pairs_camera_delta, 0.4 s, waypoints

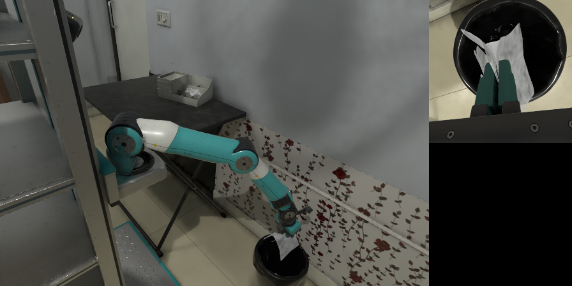R 316 380 1085, 24 73 64, 54 45 -71, 2. Camera 1251, 5 -86 -51

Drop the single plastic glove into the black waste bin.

position x=-3 y=+57 z=+34 grip=+1
